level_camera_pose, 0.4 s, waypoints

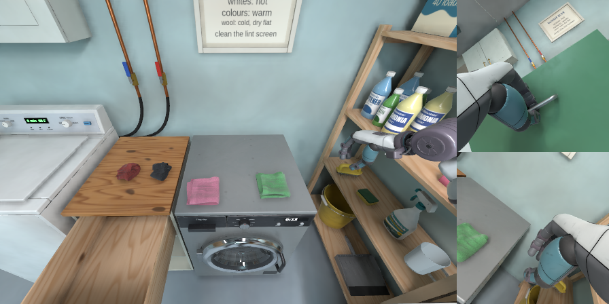R 439 437 471, -3 99 16, -18 -17 97, 27, tips 21 34 153, 30 82 154, 6 82 154. L -469 777 26, -1 54 84, 0 84 -54, 0, tips 22 -44 153, 28 -62 153, 7 -58 153. Base. Head 0 40. Camera 1518, 0 64 76, 100 0 0
R610609368497599516482483597027t500500500i500500500m500500500 L383694257499554584500584446000t500500500i500500500m500500500 B500500500 E500500

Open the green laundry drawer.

Rt500499500 L383694255500554584499584446007t500506500i500489501m500490501
